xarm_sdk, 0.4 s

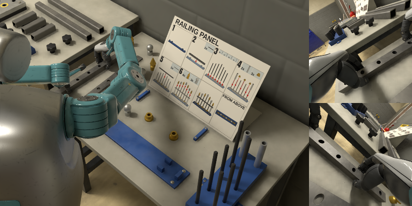R 693 -220 15, 0 0 -100, 72 69 0, 21, tips 15 27 124, 24 64 125, 7 64 125. L 552 -72 18, 18 -19 -96, -72 -69 0, 23, tips 15 -26 124, 21 -64 126, 4 -64 126. Base. Camera -588 -384 1117, 69 -3 -73, -4 -100 0
right.set_servo_cartesian([693.4, -220.0, 14.8, 180.0, 0.1, 133.8])
right.set_gripper_position(189)
right.move_thumb(15.1, 27.2, 124.2)
right.move_index(23.9, 63.5, 125.4)
right.move_middle(6.7, 63.6, 125.4)
left.set_servo_cartesian([551.7, -71.9, 18.0, 180.0, -15.2, -46.1])
left.set_gripper_position(205)
left.move_thumb(15.0, -25.7, 124.2)
left.move_index(21.1, -64.2, 125.9)
left.move_middle(4.4, -63.5, 125.6)
base.move(0.0, 0.0, 0.0)

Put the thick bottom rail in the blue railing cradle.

right.set_servo_cartesian([693.0, -220.2, 20.3, 179.9, 0.0, 133.7])
right.set_gripper_position(38)
right.move_thumb(18.1, 55.7, 113.7)
right.move_index(21.9, 50.5, 120.4)
right.move_middle(5.6, 52.0, 119.4)
left.set_servo_cartesian([550.4, -72.2, 23.2, 179.7, -15.2, -46.1])
left.set_gripper_position(39)
left.move_thumb(18.1, -54.7, 113.9)
left.move_index(20.3, -42.7, 117.7)
left.move_middle(4.1, -54.7, 121.1)
base.move(0.1, 0.1, 0.0)
